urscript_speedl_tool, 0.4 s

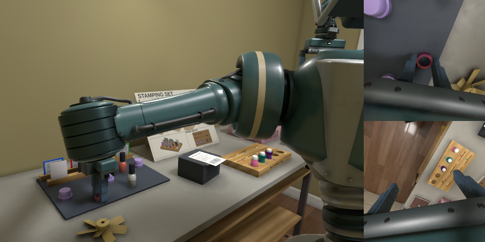R 464 35 855, 0 100 0, -100 0 9, 110. L -217 390 648, 0 100 0, 71 0 -71, 30. Base. Camera 414, 1 24 97, 100 -5 0

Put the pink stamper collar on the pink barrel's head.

speedl(in_tool([0.000, 0.000, 0.000, 0.00, 0.00, 0.00]), a=5) # right
rq_move(0) # right
speedl(in_tool([0.109, 0.038, -0.130, 0.00, 0.00, 0.00]), a=5) # left
rq_move(210) # left
set_base([0.000, 0.000, 0.000])
